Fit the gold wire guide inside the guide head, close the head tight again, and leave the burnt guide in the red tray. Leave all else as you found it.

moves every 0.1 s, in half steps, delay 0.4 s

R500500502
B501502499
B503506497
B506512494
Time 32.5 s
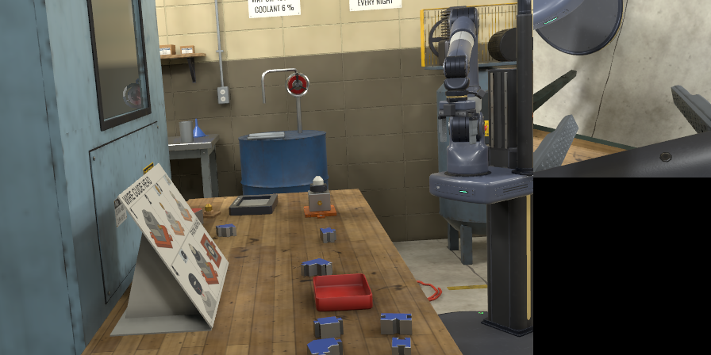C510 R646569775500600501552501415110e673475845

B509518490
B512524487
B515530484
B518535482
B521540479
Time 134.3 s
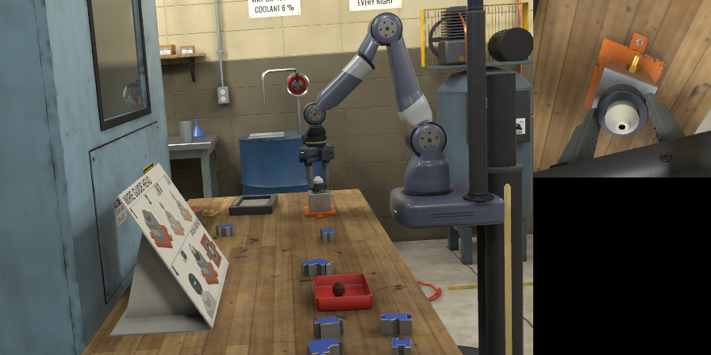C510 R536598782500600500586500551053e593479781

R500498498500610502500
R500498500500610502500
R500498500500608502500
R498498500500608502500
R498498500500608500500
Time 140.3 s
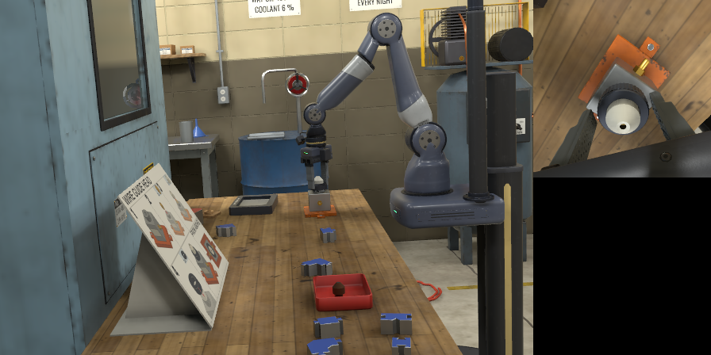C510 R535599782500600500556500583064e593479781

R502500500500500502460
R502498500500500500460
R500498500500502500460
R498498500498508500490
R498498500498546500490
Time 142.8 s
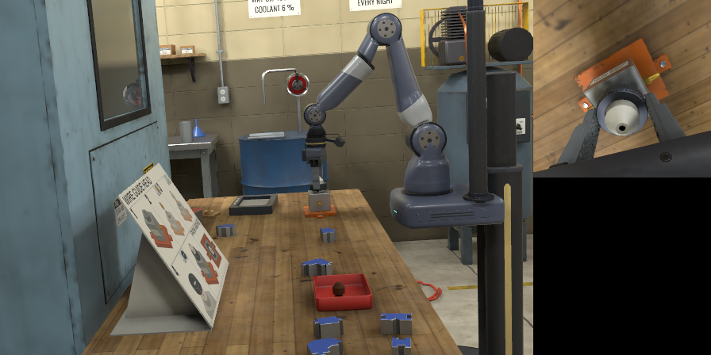C510 R535599782500600501467501406053e593479781

R500498498498610502500
R500498498498608502500
R500498498500610500500
R500498498500610500500
R500498498500608502500
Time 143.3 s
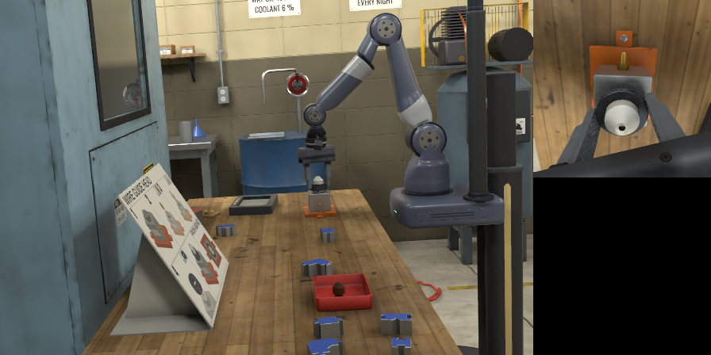C510 R536599782500600501402501479053e592479781

R500498498498608502500
R500498498498602502500
R500498500500566500500
hold
hold
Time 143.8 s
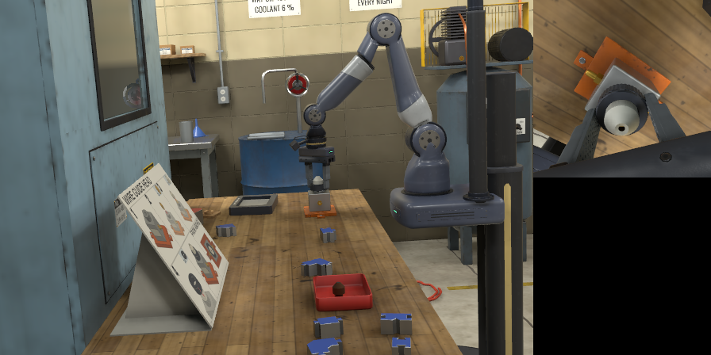C510 R536599782501600501431500572053e592479781

hold
R500498498500500500511
hold
R500498500
hold
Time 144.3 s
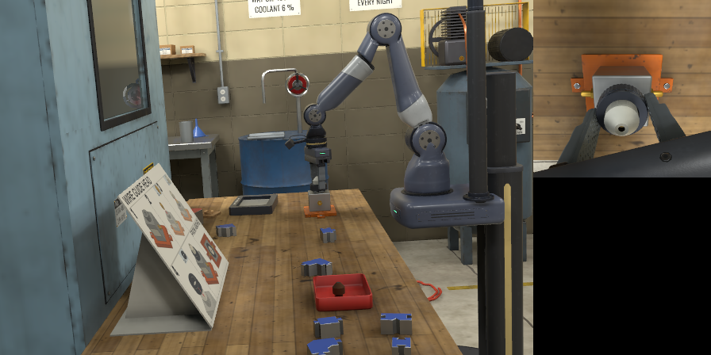C510 R536599782501600500473500596053e592479781

R502500502500476500500
R502500500500432500500
R502500500500402500500
R500500500500392500500
R500500502500392500500
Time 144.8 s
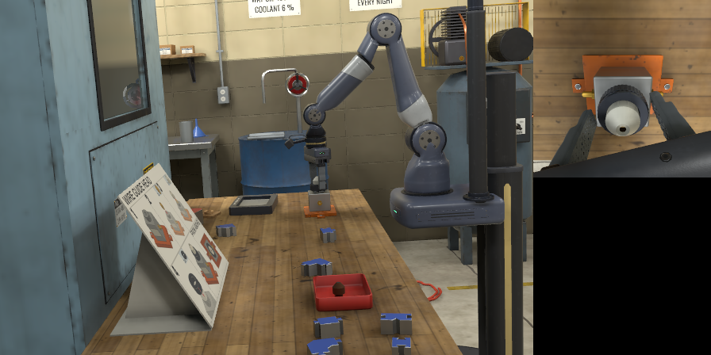C510 R535599782500600500471500596064e592479781

R502500502500392500500
R502498502498392500500
R500498500498392500500
R500500500500392500500
R502500500500392500500
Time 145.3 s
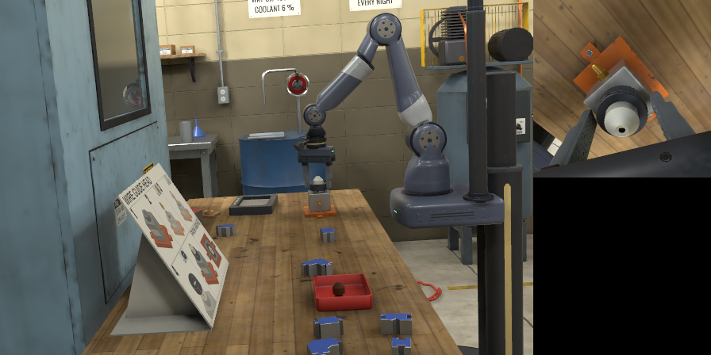C510 R535599782500600501406500535064e592479781

R502498500500392500500
R502498502500390502500
R500500502500390502500
R500500500500392500500
R500500500500392500500
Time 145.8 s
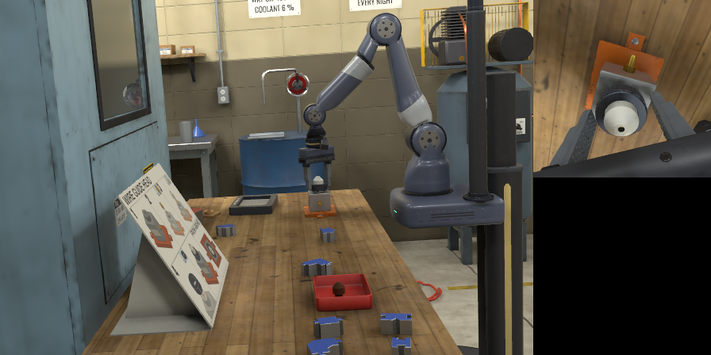C510 R535599782500600500421500439064e592479781

R502498500500390500500
R502498502502390500500
R500500502502392500500
R500500500500392500500
R502500500500392500500
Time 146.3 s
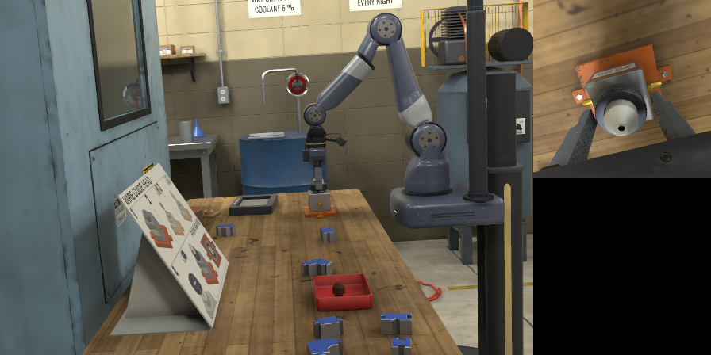C510 R535599782500600500511500401064e593479781

R502498500500392500500
R500498500500390500500
R500500502500390502500
R502500502500390500500
R502500500500392500500
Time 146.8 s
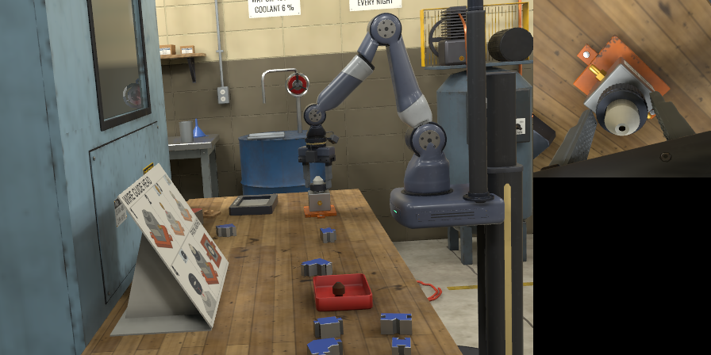C510 R536599782500600500590500456064e593479781

R500500500500392500500
R502500500500392500500
R502498502500390500500
R502498502500416502500
R500498500500458502500
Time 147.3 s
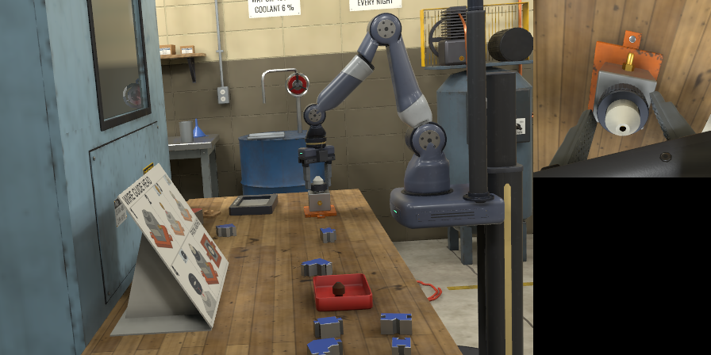C510 R535599782500600500584500554064e593479781

R500500500
hold
R502500502500502500460
R502498500500502500460
R500498500500500500460
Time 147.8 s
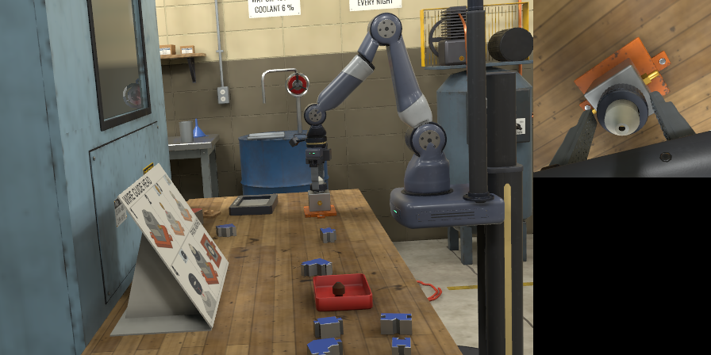C510 R536599782500600500530500596064e593479781

R500500500500500500460
R500500500500500500490
R500500500500500500490
R500500500500524500490
R500500500500568500500
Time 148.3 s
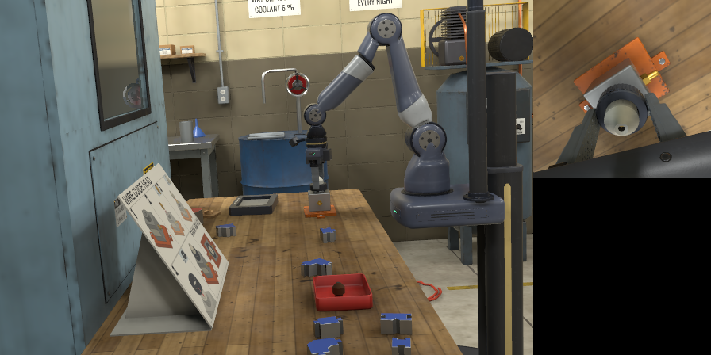C510 R536599782500600500530500595054e593479781

R500500500500598500500
R500500500500606500500
R500500500498608500500
R500500500498610500500
R500500500500610500500
R500500500500608500500
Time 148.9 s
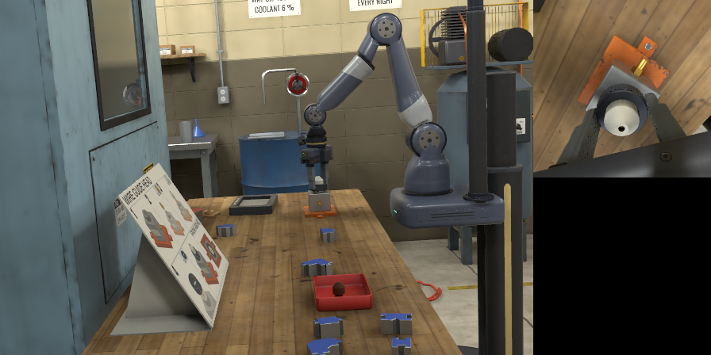C510 R536599782500600500574500567054e593479781

R500500500500610500500
R500500500500608500500
R500500500498608500500
R500500500498608500500
R500500500500610500500
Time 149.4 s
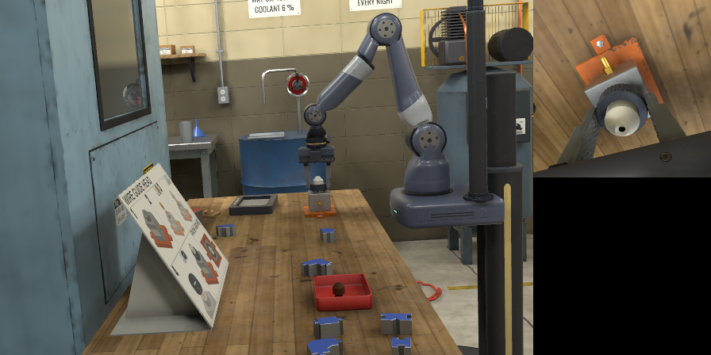C510 R536599782500600500596500472054e593479781

R500500500500610500500
R500500500498608500500
R500500500498608500500
R500500500498608500500
R500500500498608500500
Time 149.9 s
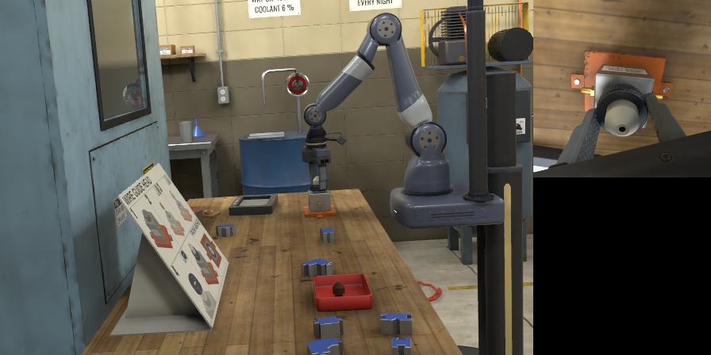C510 R535599782500600500526500404054e592479781

R500500500500608500500
R500500500500610502500
R500500500500610502500
R500500500500608500500
R500500498498610502500
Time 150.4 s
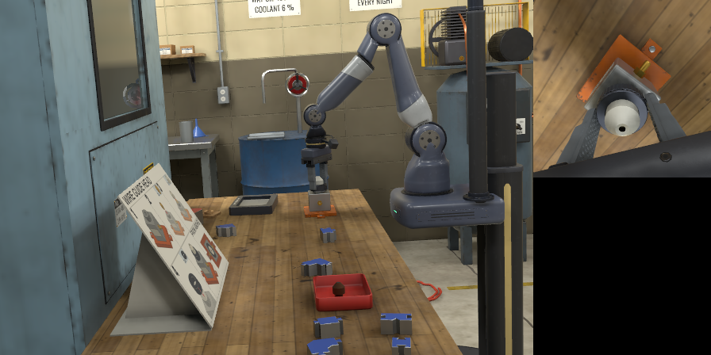C510 R536599782500600500432501426054e592479781

R500500498500610502500
R500500500500608500500
R500500500500608500500
R500500500500610502500
R500500500500608502500
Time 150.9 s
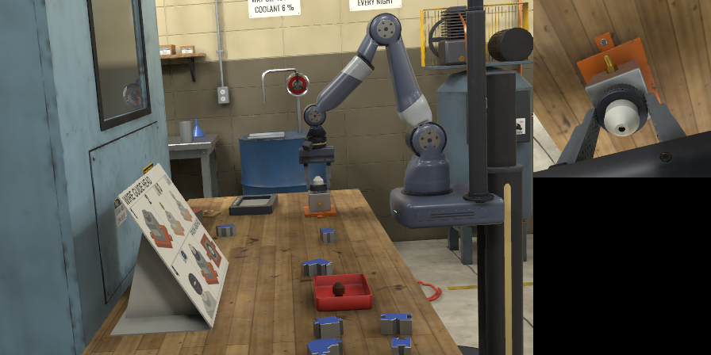C510 R536600782500600500402500520054e592479781

R500500500500586500500
R500500500500542500500
hold
hold
R500500500500500502511
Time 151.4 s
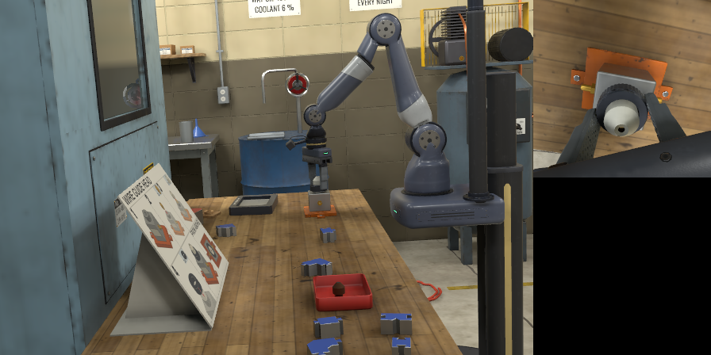C510 R536600782501600500463500593054e592479781

hold
R500500500500500500500
hold
R500498500500492500500
R502498500500456500500
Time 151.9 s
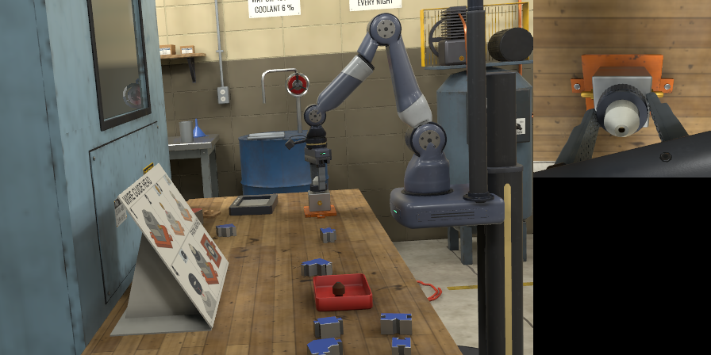C510 R536600782500600500473500596061e592479781

R502498500500418500500
R502500502500400500500
R500500502500398500500
R500500500500398500500
R502500500500396500500
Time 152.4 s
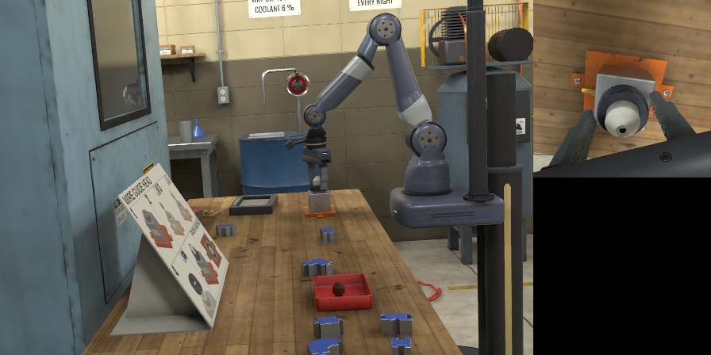C510 R536600782500600500452500588065e592479781

R502500502500396500500
R500498502500396500500
R500498500500398500500
R502500500500398500500
R502500500500396500500
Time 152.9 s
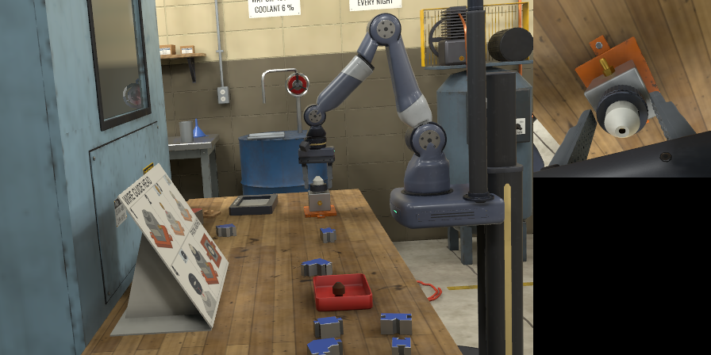C510 R536600782500600500401500511065e592479781

R500500502500396500500
R500498500500396500500
R502498500500398500500
R502500500500396500500
R500500502500398500500
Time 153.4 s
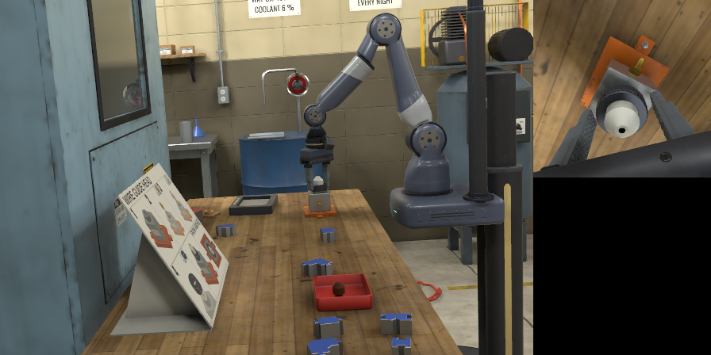C510 R536600782500600500435500424065e592479781

R500500502500396500500
R502498500500404500500
R502500500500440500500
hold
hold
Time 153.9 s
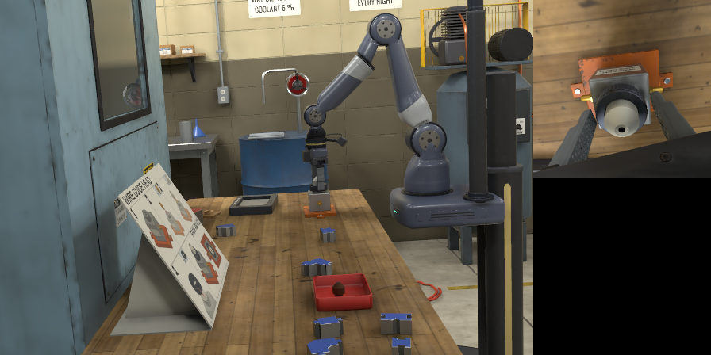C510 R535600782500600500525500403065e592479781

R500498500500500500460
R500498500500500500460
R500498502500500500460
R502500502500500500460
R502500500500506500490
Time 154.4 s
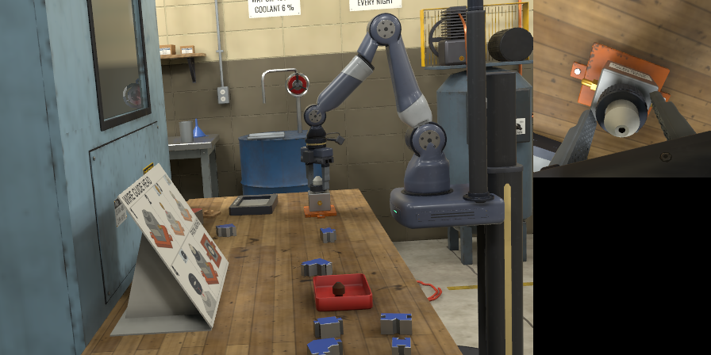C510 R536600782500600500558500418065e592479781

R502500500500538500490
R502500500500574500490
R502500500500590500500
R502500500500592500500
R502500500500592500500
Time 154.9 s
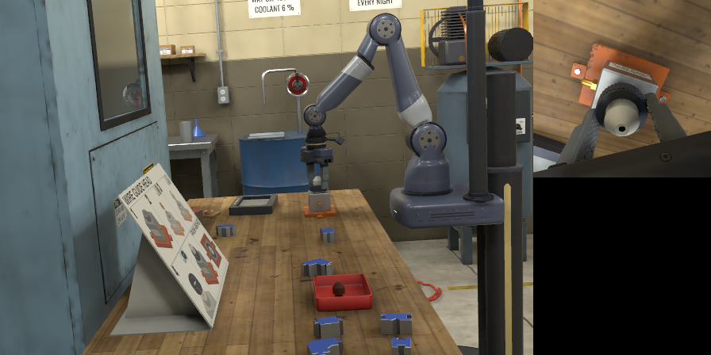C510 R535600782500600500554500416054e592479781

R502500500500592500500
R502500500500594500500
R502500498500594500500
R502500498500592500500
R502500498500592500500
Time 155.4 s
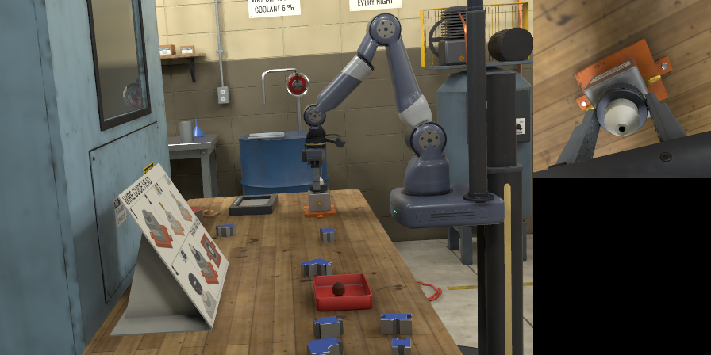C510 R535600782500600500474500404054e592479781

R502500498500592500500
R502500498500588500500
R500500498500572500500
R500500498500552500500
R500500498500542500500
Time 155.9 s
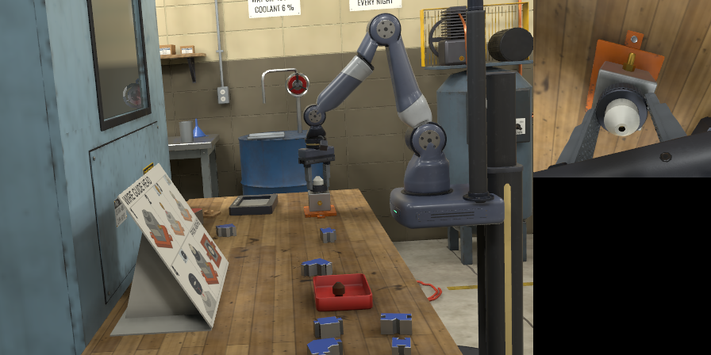C510 R535600782500600501409501458054e592479781

R500500498500540500500
R500500498498532500500
R500500498498522502500
R500500500500498500500
hold
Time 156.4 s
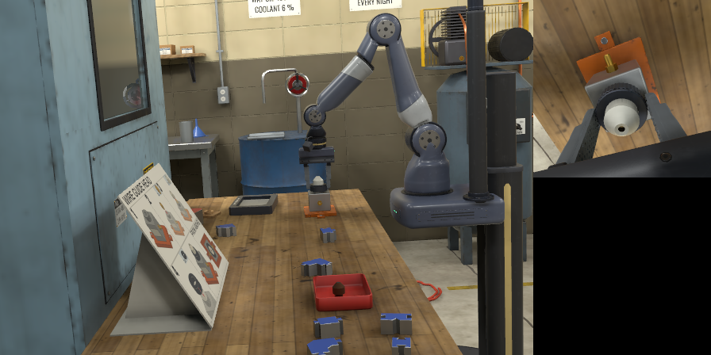C510 R536600782500600501401500511054e592479781

R502500502
hold
hold
R502500502500508500500
R502500502500518500500
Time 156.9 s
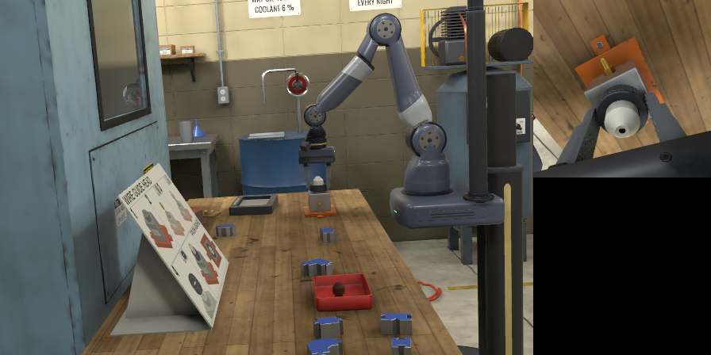C510 R536600782500600500402500519054e592479781

R502500502500516500500
hold
R502500500500504500500
hold
R502500500500502500516
hold
